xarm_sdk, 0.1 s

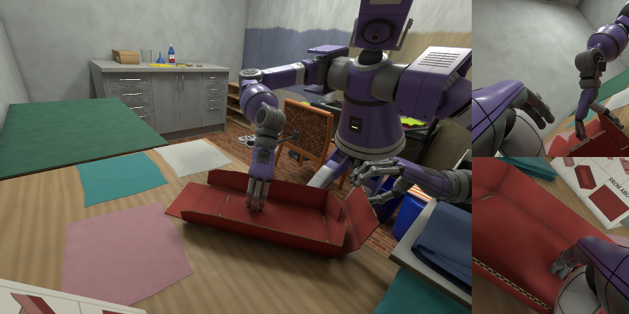R 552 38 19, -2 -3 -100, 75 66 -3, 85, tips 15 -3 124, 21 96 126, 4 97 125, -13 97 122. L 445 244 138, 47 -53 -70, -46 53 -71, 56, tips 14 -11 124, 21 -82 125, 4 -82 125, -12 -83 122. Base. Camera 934 393 406, -54 -70 -46, -81 57 8
right.set_servo_cartesian([552.1, 37.8, 18.9, -178.0, 0.2, 131.0])
right.set_gripper_position(750)
right.move_thumb(14.9, -3.1, 124.4)
right.move_index(21.0, 96.5, 125.8)
right.move_middle(4.2, 96.8, 124.9)
right.move_ring(-12.7, 97.5, 121.6)
left.set_servo_cartesian([444.8, 244.2, 137.5, -134.7, 0.4, -138.7])
left.set_gripper_position(493)
left.move_thumb(14.3, -11.2, 124.3)
left.move_index(21.0, -81.7, 125.4)
left.move_middle(4.1, -82.0, 125.5)
left.move_ring(-12.3, -82.8, 121.9)
base.move(0.0, 0.0, 0.0)

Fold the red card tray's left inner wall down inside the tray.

right.set_servo_cartesian([550.3, 36.8, 13.2, -176.8, -0.1, 131.1])
right.set_gripper_position(746)
right.move_thumb(14.6, -1.8, 124.5)
right.move_index(21.0, 96.6, 125.8)
right.move_middle(4.8, 97.4, 125.8)
right.move_ring(-12.6, 97.8, 121.4)
left.set_servo_cartesian([425.7, 267.9, 130.2, -132.2, 0.1, -138.7])
left.set_gripper_position(488)
left.move_thumb(14.4, -11.3, 124.4)
left.move_middle(4.1, -82.7, 125.4)
left.move_ring(-12.4, -82.6, 121.9)
base.move(-0.1, 0.2, 0.0)
